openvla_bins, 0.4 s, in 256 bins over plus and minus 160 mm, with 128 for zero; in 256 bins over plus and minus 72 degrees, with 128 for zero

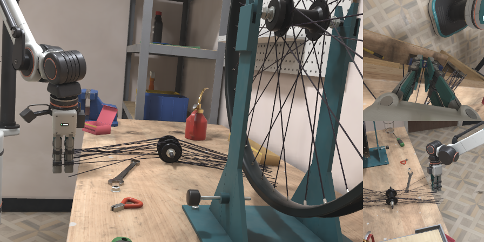R -298 106 966, -14 90 41, -30 -43 85, 13. Camera 275, 10 -98 -15

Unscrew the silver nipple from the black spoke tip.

128 127 127 146 125 133 0
